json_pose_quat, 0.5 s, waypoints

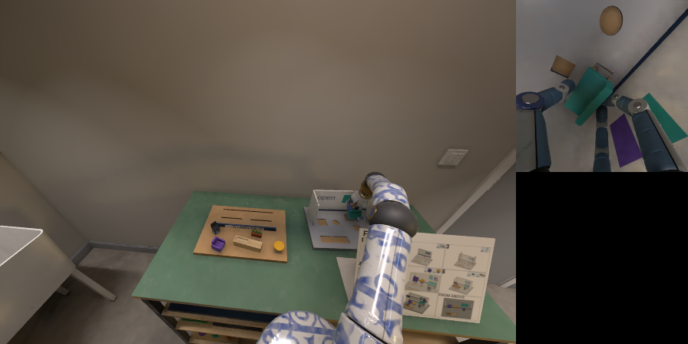R 687 -280 941, 25 -6 -97, 96 15 24, 34, tips 0 -52 147, 7 4 145, -13 7 145. Base. Camera 28 159 1622, 81 8 -58, 10 -100 0
{"arm": {"position": [0.687, -0.280, 0.941], "rotation": [0.115, 0.648, 0.750, 0.062], "gripper": 0.034, "thumb": [0.000, -0.052, 0.147], "index": [0.007, 0.004, 0.145], "middle": [-0.013, 0.007, 0.145]}, "base": [0.000, 0.000, 0.000]}

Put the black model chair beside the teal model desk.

{"arm": {"gripper": 0.039, "index": [0.008, 0.005, 0.145], "middle": [-0.018, 0.010, 0.146]}}
